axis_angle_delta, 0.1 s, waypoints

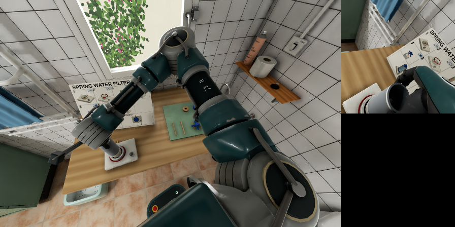R 438 108 189, -1 2 -100, 96 26 -1, 51, tips 15 14 124, 24 80 125, 6 80 125, -10 42 56, -22 42 51. Base. Head -31 53. Camera 118 -40 657, 51 -31 -80, -51 -86 0

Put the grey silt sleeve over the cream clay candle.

position: 0.0 0.0 -2.0; rotation: 0.67 -0.73 -0.11 0.1; gripper: 3.7; thumb: 0.1 1.7 -0.2; index: -0.1 -0.9 -0.1; middle: 0.0 -0.9 -0.2; ring: 0.0 -0.1 0.1; little: 0.0 0.0 0.0
base: 0.0 0.0 0.0
head: 0.6 -0.1
